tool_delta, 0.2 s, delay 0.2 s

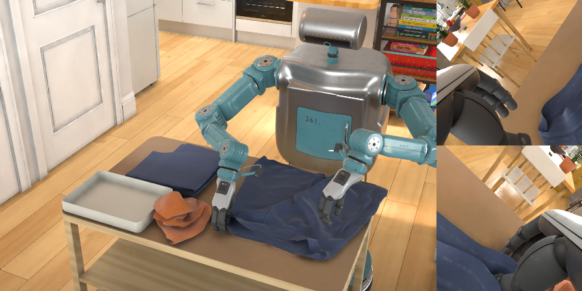R 16 1008 1377, 0 100 0, -42 0 -91, 23, tips 15 28 125, 21 66 125, 4 65 125. L 312 896 1265, 0 100 0, 71 0 71, 36, tips 15 -22 124, 21 -72 125, 4 -72 125. Base. Camera 1829, 0 47 88, 100 0 0

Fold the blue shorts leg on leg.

R501505497499500500498t500501500i500499500m500500500 L500500500500500500501t500500500i500500500m500501500 B500500500
